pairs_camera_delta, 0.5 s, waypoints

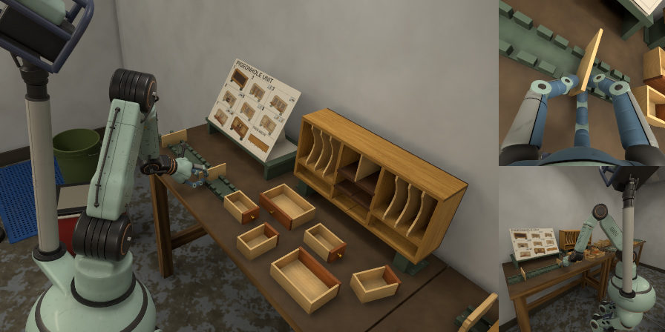R -179 39 1501, 62 23 75, 59 49 -64, 10, tips 0 -14 146, 11 6 147, -11 7 147. Base. Camera 943, 6 -82 -57

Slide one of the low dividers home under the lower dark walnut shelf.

grip=-10 thumb thumb_x=+0 thumb_y=+6 thumb_z=-3 index index_x=-11 index_y=-6 index_z=-5 middle middle_x=+11 middle_y=-8 middle_z=-5 | base forward=+0 left=+0 turn_left=+0.0
